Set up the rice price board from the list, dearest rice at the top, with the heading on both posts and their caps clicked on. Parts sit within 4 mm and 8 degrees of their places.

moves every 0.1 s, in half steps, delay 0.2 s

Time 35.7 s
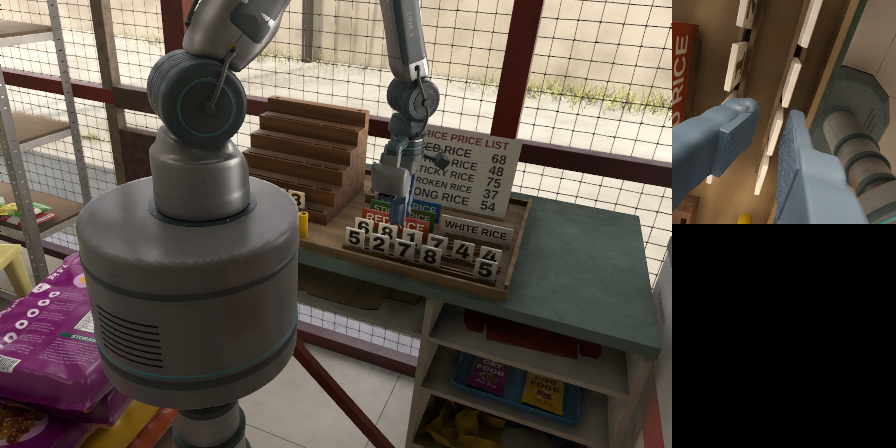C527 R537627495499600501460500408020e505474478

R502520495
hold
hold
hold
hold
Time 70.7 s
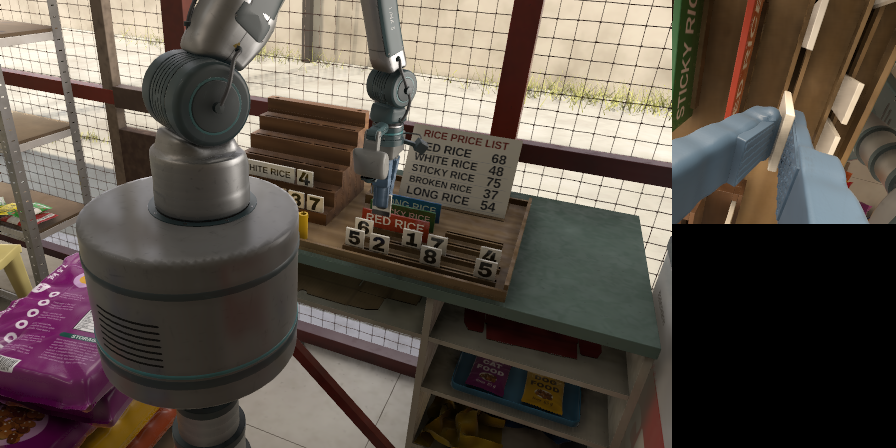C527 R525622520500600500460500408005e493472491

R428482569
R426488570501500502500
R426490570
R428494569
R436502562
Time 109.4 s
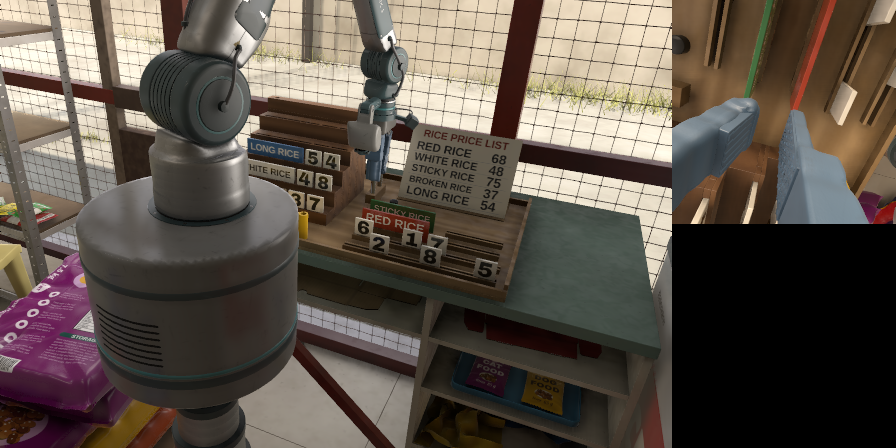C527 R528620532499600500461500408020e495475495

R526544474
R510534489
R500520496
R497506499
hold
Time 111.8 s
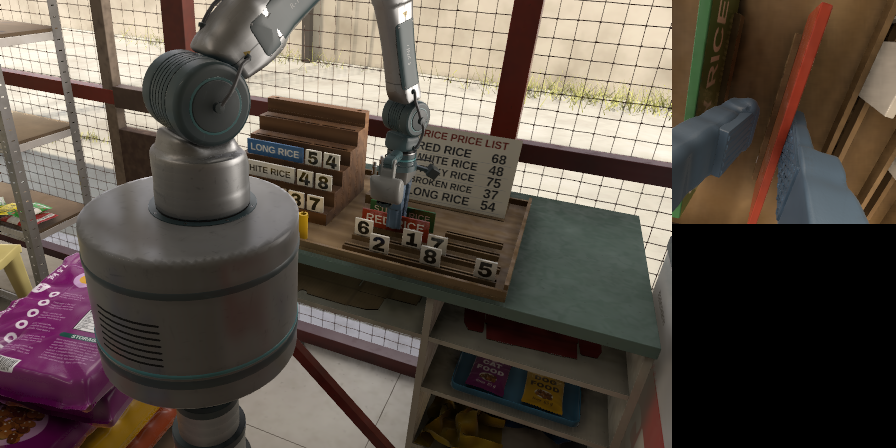C527 R537642525500600500461500408020e508490501

hold
hold
hold
hold
R497496499
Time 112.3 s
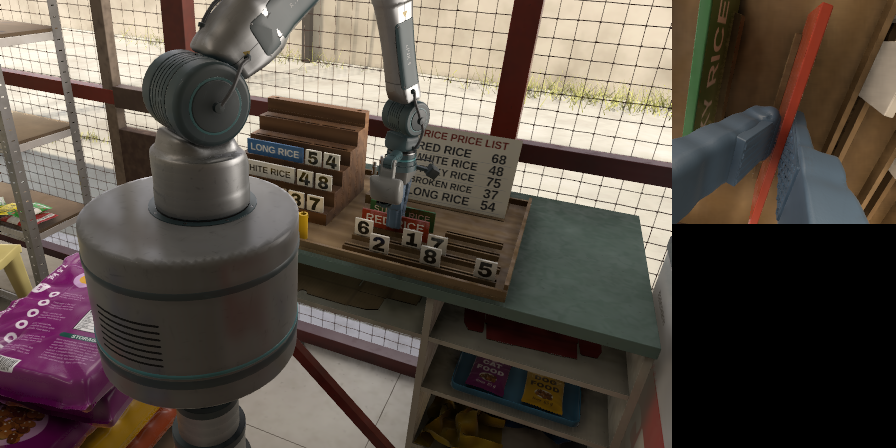C527 R537642525500600501461501408005e508490501

R497486499
R497470499
R497446499
R497426499
R492408506
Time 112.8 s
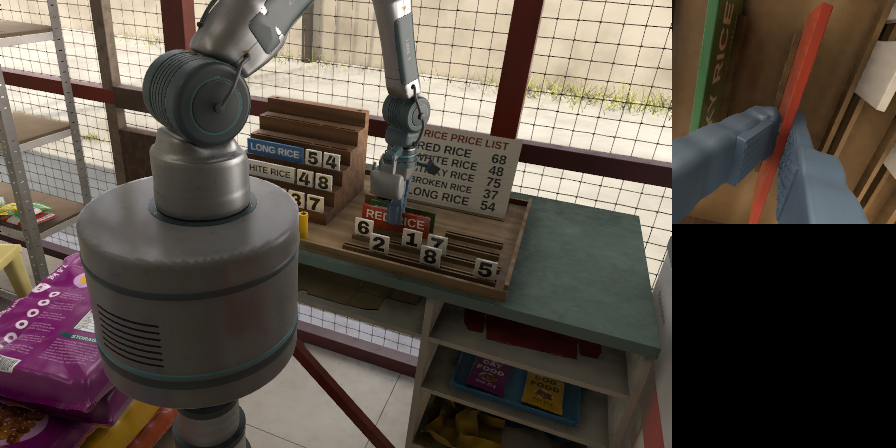C527 R537637525500600501461501408005e506485498

R484398513
R467402525498500501500
R451414539
R436432554
R427448562
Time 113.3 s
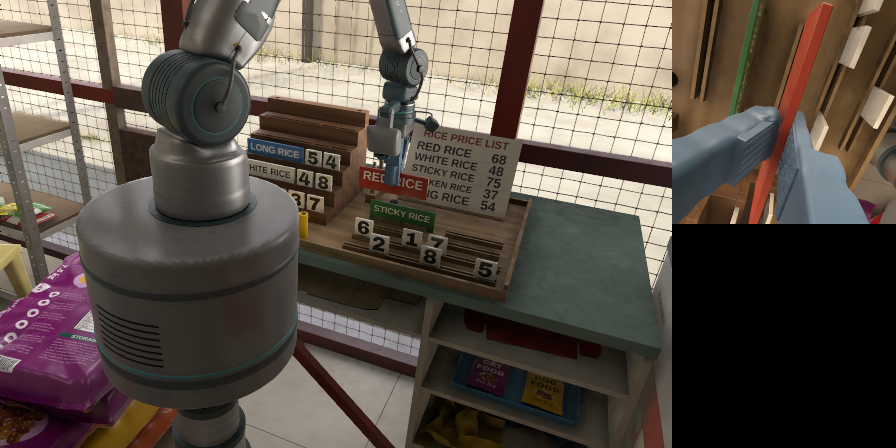C527 R531613530500600500461500408005e490471491

R420464567
R418474568
R417482569
R415484570
R416484572501500502500
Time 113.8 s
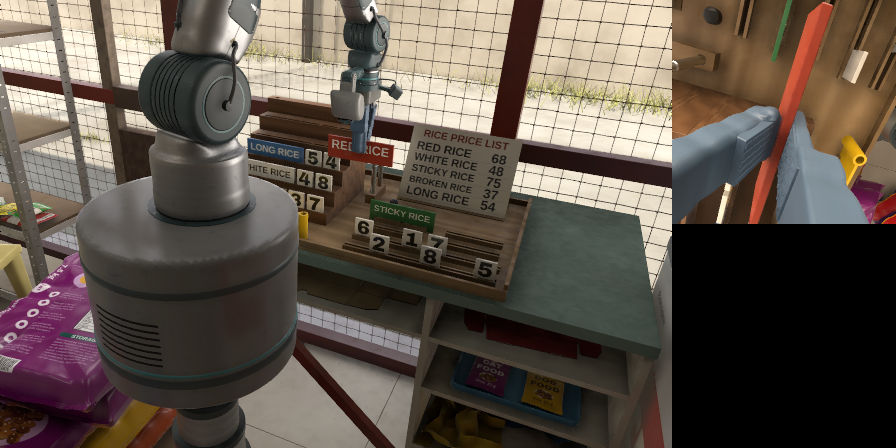C527 R511604548501600499461500408005e477467495

R417484571
R417486571
R418486571
R417486571
R419486570
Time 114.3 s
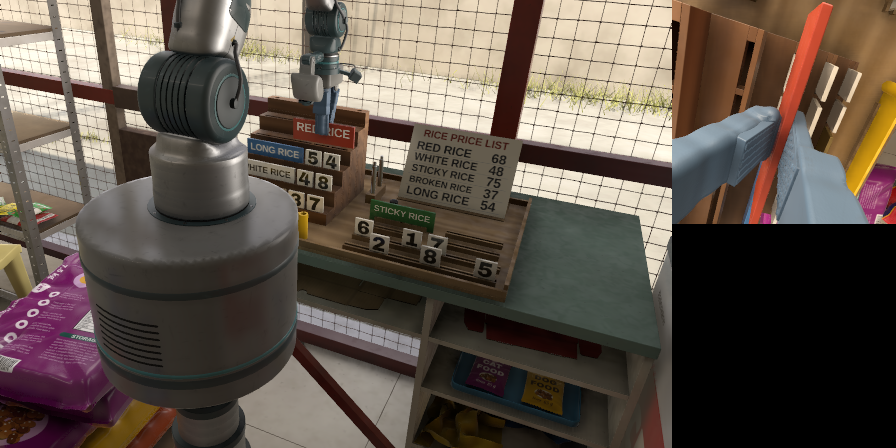C527 R489600567501600499461499408005e466468503

R421490569
R427496562501500502500
R442512547
R462526532
R482530514
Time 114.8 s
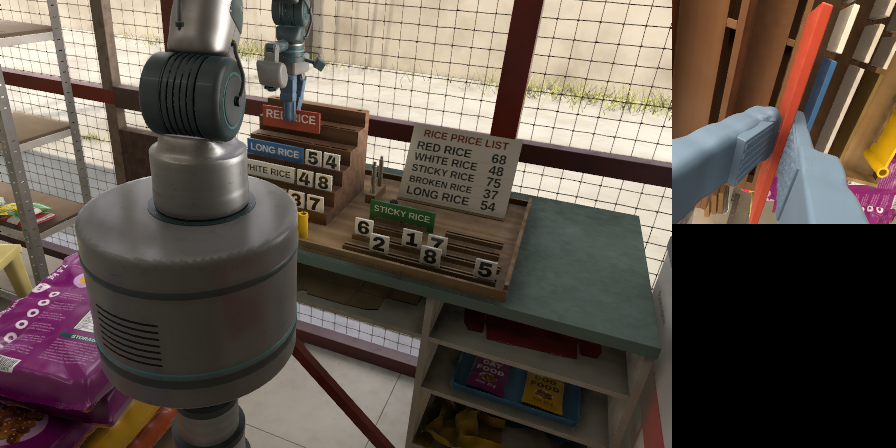C527 R470600583500600499460499408005e458473512

R494524502
R501510497
R503502497
hold
R501498497
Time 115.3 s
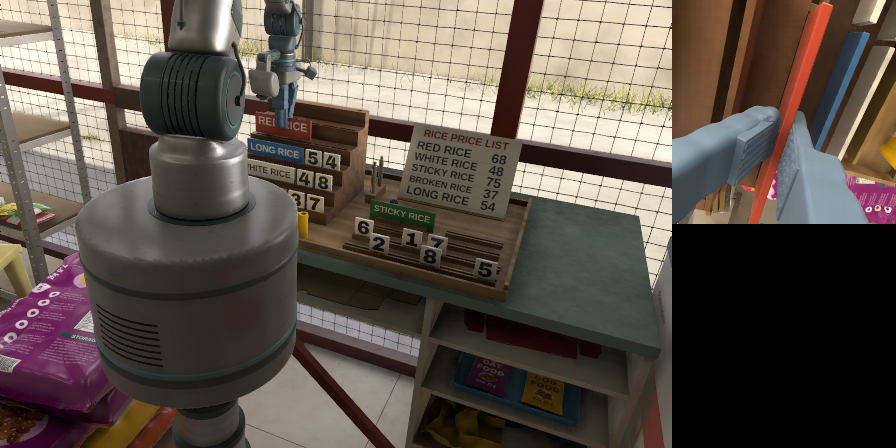C527 R467605586500600499461499408005e457476516

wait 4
R503496497
hold
R503498497
hold
hold
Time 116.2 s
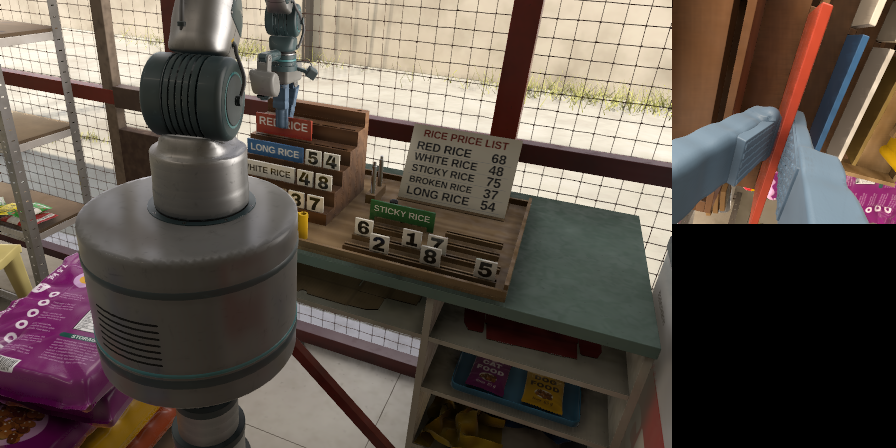C527 R468605585500600499461499408005e457476516

hold
R498498496
hold
R498502496
R500506496
R501510497
R501508497
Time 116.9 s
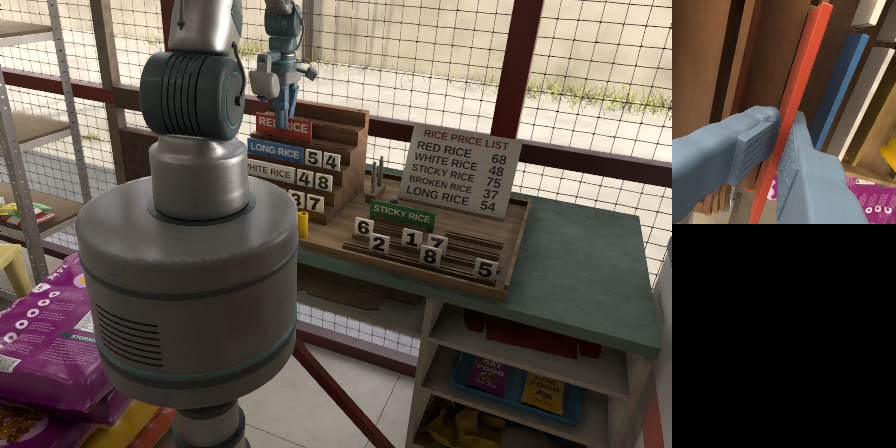C527 R468606585500600499461499408005e457476516

R501508497
R499508498
R499508498
R501508497
hold
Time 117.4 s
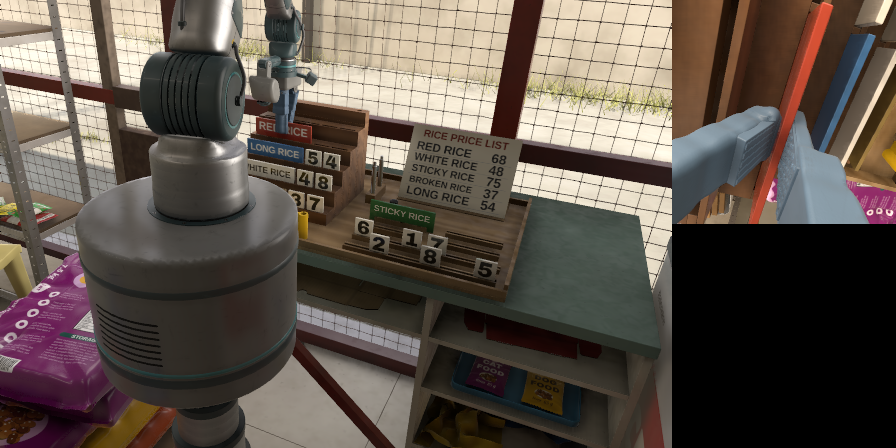C527 R468609585500600499460499408005e458478518

hold
R501498497
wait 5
R501498497500500500510
R501498497500500500508
hold
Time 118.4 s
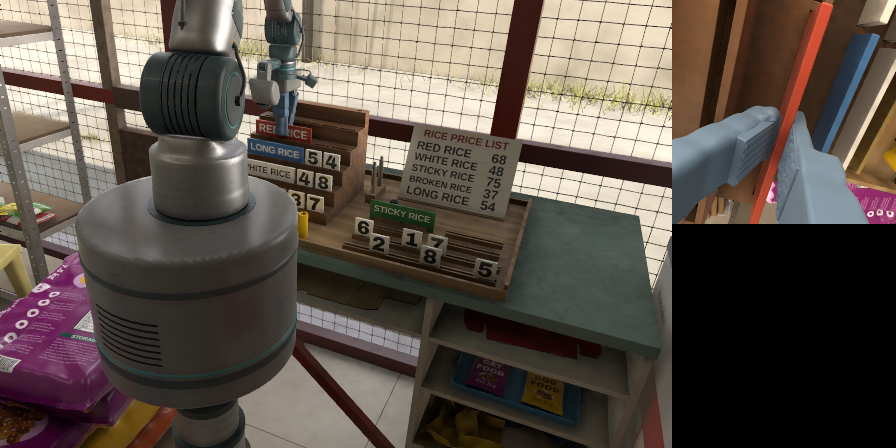C527 R468610585500600499461499408008e458478518

hold
R498490496
R498478496
R500460491
R509442485
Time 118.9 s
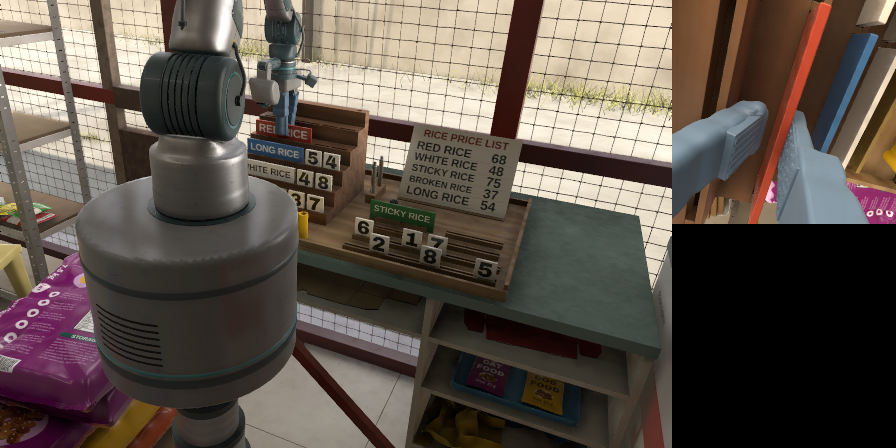C527 R467608585500600499460499408014e457477517

R523444468500500500506
R543476440
R560510417
R566528410
R566532412
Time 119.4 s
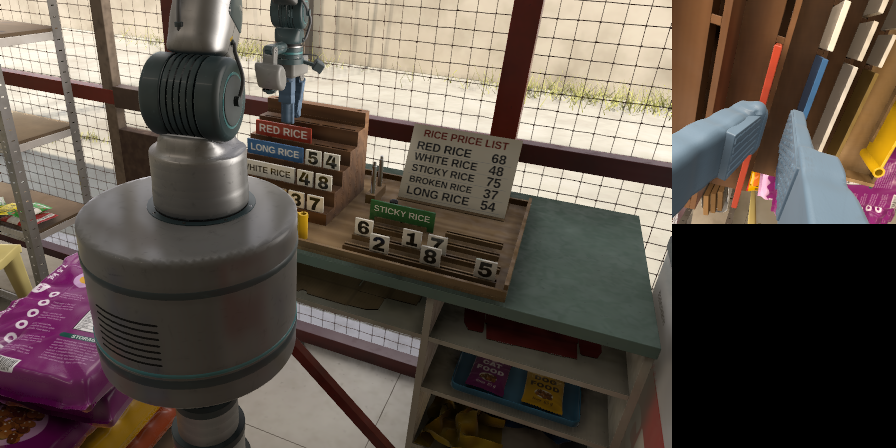C527 R476601574500600499461499408020e460470507

R565534413
R565532413
R564532411
R564534411
R562534412
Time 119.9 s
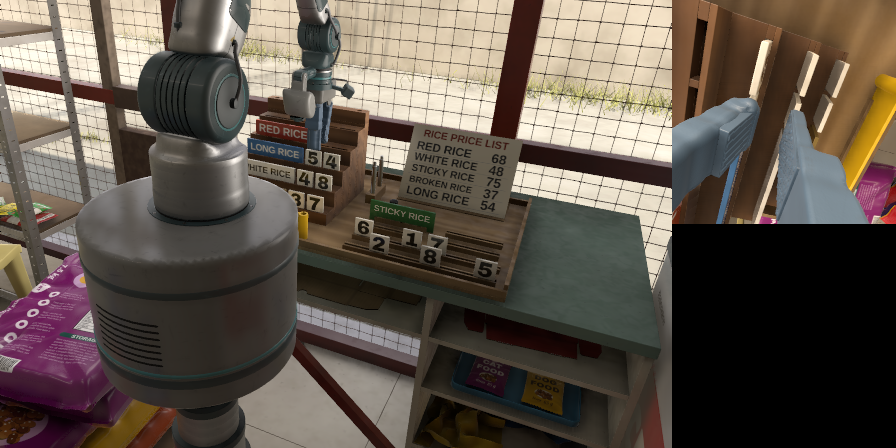C527 R493610552499600500461499408020e470468501

R562534412
R565534413501500497500
R563534414
R558536418
R550540430
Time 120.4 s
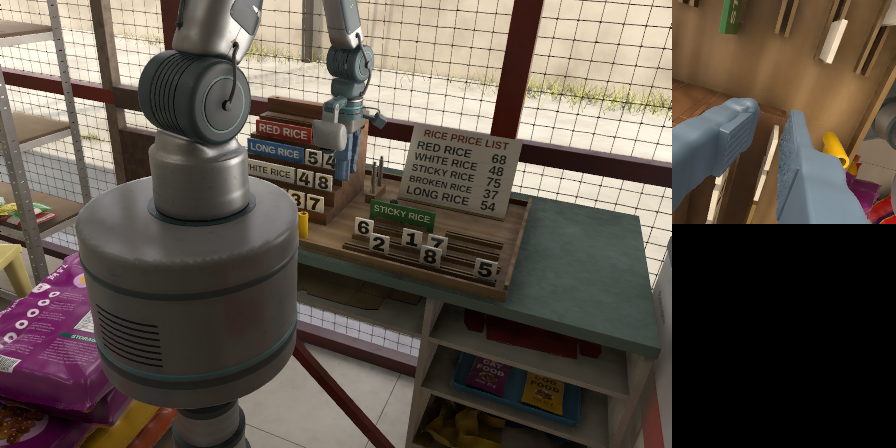C527 R510619529499600501461500408020e484469495

R539546448
R523544468
R509534485
R500520496
R497508499
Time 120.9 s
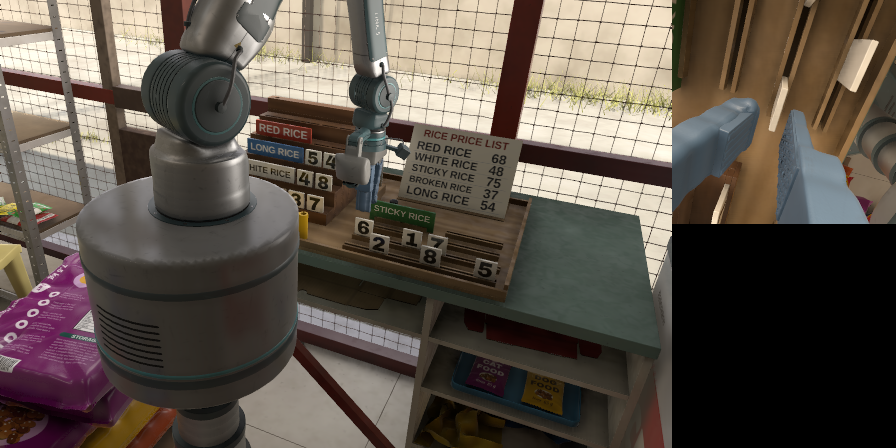C527 R519630517499600500461500408020e496476495

hold
hold
hold
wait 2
R496498500
hold
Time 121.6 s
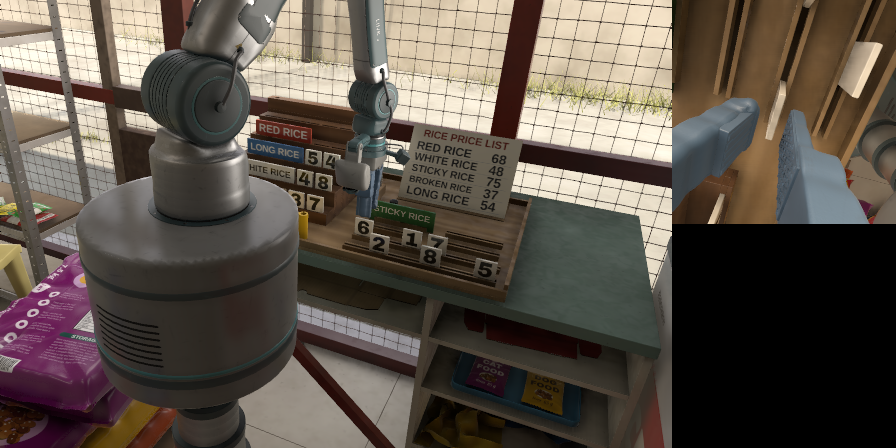C527 R519632517500600500461500408020e496477496

hold
hold
R498508501
R498522501
R499536503
R500542504
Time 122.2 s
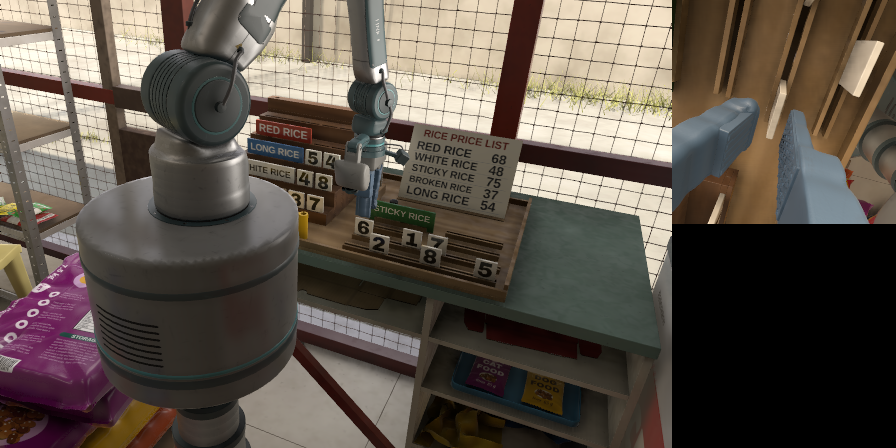C527 R518633517500600500461500408020e498478497

R499536503
R498524501500500500500
hold
hold
R500498500
